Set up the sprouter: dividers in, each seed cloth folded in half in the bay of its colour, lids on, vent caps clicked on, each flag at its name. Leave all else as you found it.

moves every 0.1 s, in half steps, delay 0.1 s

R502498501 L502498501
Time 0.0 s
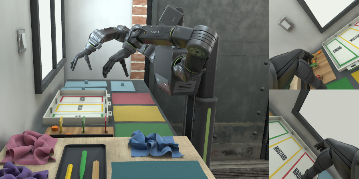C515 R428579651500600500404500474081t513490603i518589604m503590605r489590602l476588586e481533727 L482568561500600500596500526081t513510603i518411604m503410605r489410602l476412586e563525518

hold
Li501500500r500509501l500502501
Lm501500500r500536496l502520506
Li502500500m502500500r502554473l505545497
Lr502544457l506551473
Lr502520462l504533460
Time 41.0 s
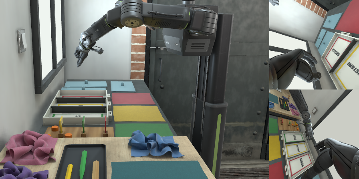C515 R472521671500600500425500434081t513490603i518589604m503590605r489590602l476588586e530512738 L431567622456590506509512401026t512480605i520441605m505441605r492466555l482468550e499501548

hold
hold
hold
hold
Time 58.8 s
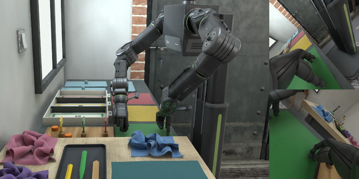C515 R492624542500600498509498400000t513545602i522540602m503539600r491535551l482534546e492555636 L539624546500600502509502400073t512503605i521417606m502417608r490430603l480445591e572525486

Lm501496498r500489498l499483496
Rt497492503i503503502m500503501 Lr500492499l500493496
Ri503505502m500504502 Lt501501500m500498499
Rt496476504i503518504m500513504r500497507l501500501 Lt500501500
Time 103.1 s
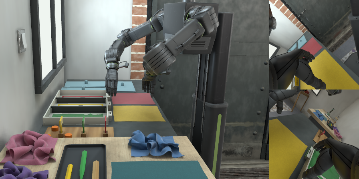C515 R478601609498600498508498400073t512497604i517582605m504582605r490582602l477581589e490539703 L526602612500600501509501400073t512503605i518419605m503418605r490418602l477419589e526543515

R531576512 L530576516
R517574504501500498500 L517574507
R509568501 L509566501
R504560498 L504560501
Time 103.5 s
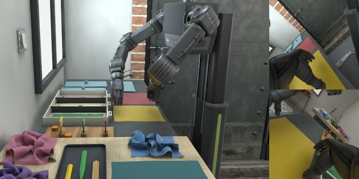C515 R485614612500600498509498400073t512497604i517582605m504582605r490582602l477581589e493544703 L532615616500600501509501400073t512503605i518419605m503418605r490418602l477419589e530553520

R503546500 L501546498
R502532501 L503532500
R503518500 L501518498
hold
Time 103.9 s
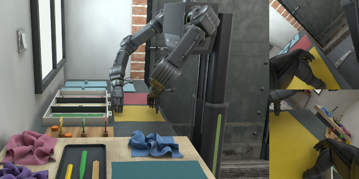C515 R485623612500600498509498400073t512497604i517582605m504582605r490582602l477581589e494548701 L532624616500600501509501400073t512503605i518419605m503418605r490418602l477419589e533557521

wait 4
R501498498
hold
hold
R501502498 L502502501
R501506498 L502506501
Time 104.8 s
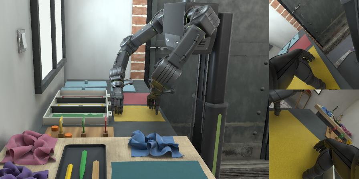C515 R485624611500600498509498400073t512497604i517582605m504582605r490582602l477581589e494549700 L532625616499600501509501400073t512503605i518419605m503418605r490418602l477419589e533557521

R503510500 L502508501
R503510500 L502508501498500499500
hold
L503502500
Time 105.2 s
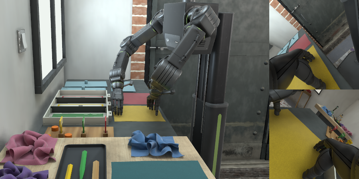C515 R485626611500600498509498400073t512497604i517582605m504582605r490582602l477581589e494549700 L532626616500600501509501400073t512503605i518419605m503418605r490418602l477419589e533558522

hold
hold
Rt500506500i500494500m500494500r500494500l500495502 Lt500495500i500505500m500505500r500506500l500505502
hold
Rt500507500i500494500m500494500r500494500l500495502 Lr500506500l500505502
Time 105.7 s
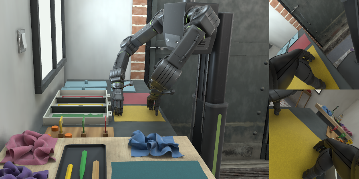C515 R485626611500600499509499400069t512498604i517579605m504579605r490579602l477578591e494549699 L532626616500600501509501400069t512501605i518421605m503419605r490421602l477422591e533558522

Rt500507500i500494500m500495500r500494500l500495501 Lt500496500i500505500m500505500r500506500l500505501
R501500498t500507500i500494500m500495500r500495500l500495500 Lt500495500m500505500r500505500l500505500
Rt500507500i500494500m500495500r500495500 Li500505500m500505500r500505500
Rt500508500i500495500m500495500r500495500l500497499 Lt500495500i500505500m500505500r500505500l500503499
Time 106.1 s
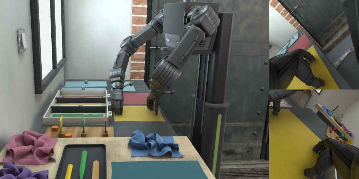C515 R485626611500600499509499400057t512503604i517571605m504573605r490572602l477571592e494549699 L532626616500600501509501400061t512498604i518426605m503423605r490428602l477429592e533558522

R501500498500500500500i500495500m500495500r500495500l500496500 Lt501495500i500505500m500505500r500505500l500504500
Rt500507500i500495500m500495500r500495500l500495500 Li500505500m500505500r500505500l500505500
Rt500507500i500495500m500495500r500495500l500494500 Lt500495500i500505500m500505500r500505500l500505500
Ri500495500m500496500r500495500l500495500 Lt500495500i500505500m500505500r500505500l500505500
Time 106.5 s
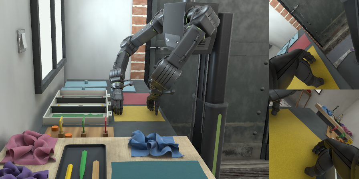C515 R485626611500600499509499400047t512507604i517566605m504567605r490566602l477566592e494549699 L532626616500600501509501400054t512494604i518429605m503427605r490434602l477434592e533558522

Rt500507500i500495500m500496500r500495500l500495500 Lt500495500i500505500m500505500r500505500l500505500
R503502500i500495500m500496500r500495500l500495500 Lt500495500i500505500m500505500r500505500l500505500
Rt500506500i500495500m500496500r500495500l500495500 Lt500495500i500505500m500505500r500505500l500505500
Rt500506500i500495500m500496500r500496500l500495500 Lt500495500i500505500m500505500r500505500l500505500
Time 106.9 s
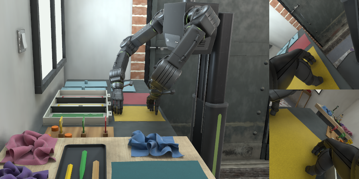C515 R485626611500600499509499400040t512510604i517561605m504562605r490560602l477559592e494549699 L532626616500600501509501400046t512491604i518432605m503432605r490441602l477441592e533558522

Ri500495500m500496501r500496500l500495500 Lt500495500i500505500m500505500r500505500l500505500
Rt500506501i500494500m500496501r500496500l500495500 Lt501495500i500505500m500505500r500505500l500505500
R502502501t500506500i500493499m500495500r500496500l500495500 Lt501494500i500505500m500505500r500505500l500505500
Rt500506500i500492499m499494499r500496500l500495500 Lt500494500i500506500m500505500r500505500l500505500
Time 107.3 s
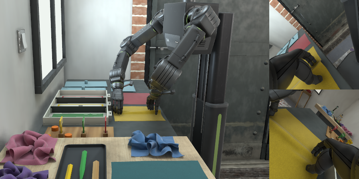C515 R485626611500600498509498400033t512513605i517558606m504558606r490554602l477553592e494549699 L532626616500600501509501400039t512487605i518434606m503438605r490447602l477447592e533558522

Rt500507500i500493500m499494500r500496500l500495500 Lt500494500m500505500r500505500l500505500
Rt500507500m500495500r500496500l500495500 Lt500494500i500507500m500505500r500505500l500505500
Rt500508500i500494500m500495500r500496500l500495500 Lt500494500i500507499m500505500r500505500l500505500
Rt500503500i500493500m500494500r500495500l500495500 Lt500494500i500503499m500505500r500505500l500505500
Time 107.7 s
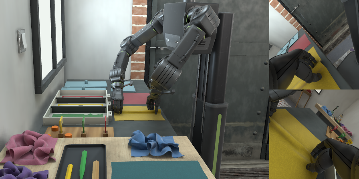C515 R485626611500600499509499400023t512515605i517551606m503551605r490550602l477547592e494549699 L532626616500600501509501400029t512482605i518436606m503444605r490453602l477453592e533558522

Ri500493499m500495500r500495500l500495500 Lt500494500m500505500r500505500l500505500
Ri500493499m500495500r500495500l500495500 Lt500493500m500505500r500505500l500505500
R503504500500500500500i500494499m500494500r500495500 Lt500492499m500505500r500505500
Ri500495499m500494500r500495500 Lt500491499m500505500
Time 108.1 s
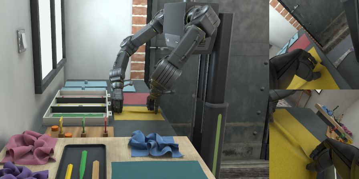C515 R485626611500600499509499400017t512515605i517543605m503545606r490544602l476541592e494549699 L532626616500600500509500400022t512478605i518439605m503450605r490459602l476459592e533558522

Ri500495498m500494499r500495500 Lt500496499m500505500
R502504501t501512499i500499500m500498499 Lm500506500
Rt501517497i500498499m501498498 Lm500506500
Rt502521496i500496499m501498499 Lm500506499
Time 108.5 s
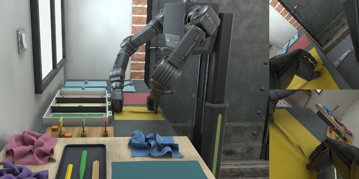C515 R485626611500600499509499400011t512517605i517539605m503540605r490538602l476540592e494549699 L532626616500600500509500400017t512477605i518439605m503455606r490461602l477460592e533558522

Rm500498499 Lt501497499m500503499r500497500l500498500
Rm500498499 Lt501492499i500503500r500492500l500492500
Rt501513497i499495498m500496499 Lt501488497i500505499m501502498
Lt501487496i500506499
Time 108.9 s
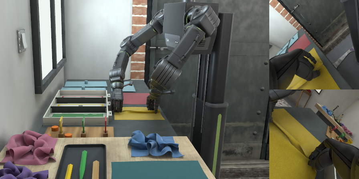C515 R485626612500600499509499400000t512526604i518538604m504539604r490538602l476540592e494549699 L532626616500600501509501400011t513472604i518440605m503458605r490457602l477456592e533558522

Li500505499m501504498r500499500l500499500
Ri499494497 Lm500504499r500501500
Rt501514496m500496498 Lt501493498
hold
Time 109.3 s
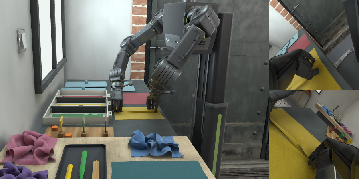C515 R485626611500600499509499400000t512526605i518538604m503539605r490538602l476540592e494549699 L532626616500600501509501400003t513467603i518445604m503458605r490454602l476453592e533558522

hold
Lt501493498m501505498
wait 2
Lr500501500
Rt501510498i499497499m501500500r499503501l499503501
R503504500t501496501i501514503m500515503r498516503l496514503
Rt500477501i501530503m498536502r497536502l497531501
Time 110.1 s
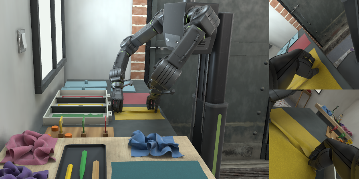C515 R485626611500600499509499400000t512527604i518539604m503538605r490539602l476540592e494549699 L532626616500600501509501400003t513466603i518446604m503457606r490455602l477453592e533558522

Rt501468500i500537501m500541500r500536500l500535497
R503502500t500468498i499536498m501537498r501527497
Rt500479497i498531495m503527496r503513497l502513496
Rt500494499i498527492m503516495r502507498l503508497
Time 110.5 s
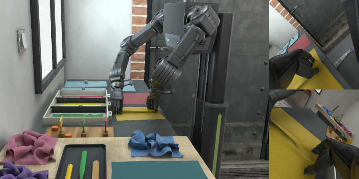C515 R485626612500600499509499400059t513500605i518566609m503576606r488576604l474575592e494549700 L532626616500600501509501400002t513466603i518446604m503457605r490456602l477453592e533558522

Rt500501500i499522490m502510497r501503499
Rt500504501i500507496m500504499
Ri501495502m499496502
Rt500503501i501490505m498491503
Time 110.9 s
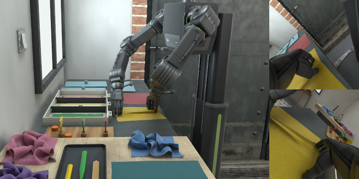C515 R485626611500600499509499400081t512494604i516593600m505593602r490583602l477582589e494549699 L532626616500600501509501400002t513466603i518446604m504457606r490456602l477453592e533558522

Rm499492503
hold
hold
Rr500499500l499500500
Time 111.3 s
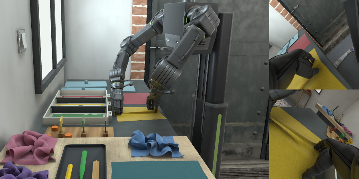C515 R485626611500600499509499400076t512495605i517583605m504584605r490583602l477582589e494549699 L532626616500600501509501400002t513466603i518446604m504457606r490456602l477453592e533558522

Rt500506501i500497500m500498500r500495500l500497501
Rt500511502i500495501m500497500
Rt500512501i500494501m500496500
Ri500496501l499501500
Rt500506500i500499500r500499500 Li500501500
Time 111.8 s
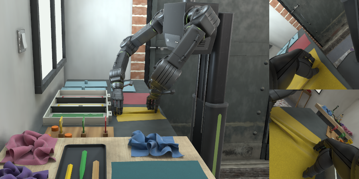C515 R485626612500600499509499400068t512500605i517579606m504582605r490578602l478577591e494549699 L532626616500600501509501400002t513466603i518446604m504457606r490456602l477453592e533558522

Rt500502500r500498500l499501500
Rt500501500l500499500
Rt501500500r500498500 Ll500501500
Ri500501499 Lm500506498
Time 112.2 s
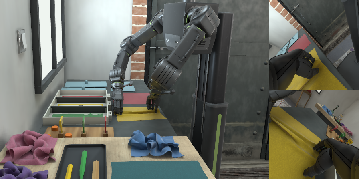C515 R485626611500600499509499400065t512501605i517577606m504580605r490576602l477577591e494549699 L532626616500600501509501400002t513466603i518446604m504457606r490456602l477453592e533558522

Rt500499500
hold
Rr500499500l500499501 Lt500493498
hold
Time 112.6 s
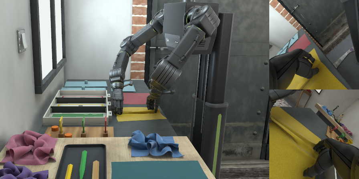C515 R485626611500600499509499400066t512501605i517578605m504580605r490575602l477577591e494549699 L532626616500600501509501400001t513466603i518446604m503458606r490456602l476454592e533558522

hold
Li500501500m501506498r500501500
Ll500501500
hold
Rt500499499 Lt500492497
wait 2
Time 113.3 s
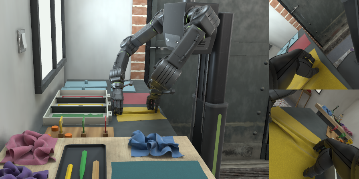C515 R485626611500600499509499400066t512501605i517578605m504580605r490575602l477576592e494549699 L532626616500600501509501400000t513466603i518447604m503458606r490457602l476455592e533558522

Rt501500500i500499500m500499500r500498500l500499500
Rt500501500m500498500
hold
R503492500 L503498500
R503484500i500499500l500499500 L503492500
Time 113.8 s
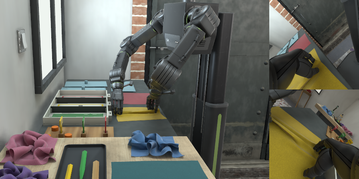C515 R485626611500600499509499400066t512501604i517578605m504580605r490573602l477574592e494549699 L532626616500600501509501400000t513466603i518447604m503458606r490457602l476455592e533558522

R503476495500498500500r500499500 L502484497i500501500
R505474489500496500500t500496500i500504500m500504500r500509500l500508497 L503478495m501506497r500501500
R509480480500494500500t500495500r500510500l500510497 L505478493
R512486472500492500500i500505500 L506478492
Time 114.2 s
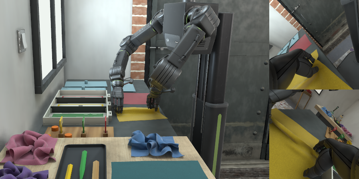C515 R485623611500600499510499401068t512499604i517579605m504580605r490577602l477578590e494548700 L532623616500600501509501400000t514463602i518448604m504459606r490457602l476455592e533557521

R512492472500490500500 L504482491
R510496475500492500500 L504484491
R507498483500494500500
hold
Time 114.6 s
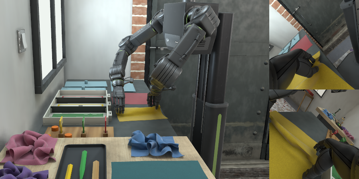C515 R487621606500600499515499401074t512496604i517583605m504582605r490582602l477582589e492549697 L533620614500600501509501400000t515462602i518448604m504459606r490458602l476455592e533555520

hold
hold
R507504500t501503500i500497500m500498500r500497500l500498501
R509508501t501506500i500495500m500495500r500494500l500495502
R512514501i500495500m500495500l500496502
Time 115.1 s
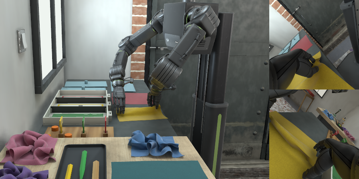C515 R487622605501600499516499401071t512498604i517581605m504581605r490581602l477581589e492549696 L533620614500600501509501400000t515462602i518448604m504459606r490458602l476455592e533555519

R510516503t500502500i500499500m500499500
R509516501t500507500i500496500m500498500
R504514501t500501500i500498500m500498500
R503512500t500505500i500498500m500498500r500495500l500499500
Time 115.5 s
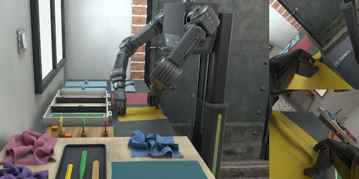C515 R489624606501600499516499401060t513504604i517576605m504577605r490577602l477578591e493551696 L533620614500600501509501400000t515462602i518448604m504459606r490458602l476455592e533555519

R503510500t500498500r500499500
hold
Rl500501500
hold
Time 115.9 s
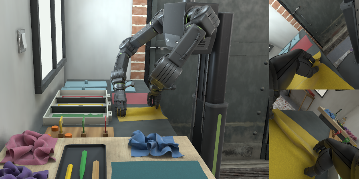C515 R489626606501600499516499401059t513504604i517576605m504576605r490575602l477577591e493551695 L533620614500600501509501400000t515462602i518448604m504459606r490458602l476455592e533555519

hold
hold
Rt500502500i500497500m500497500r500497500l500498501
Rt500505500i500495500m500495500r500495500l500495501
Ri500495500r500495500
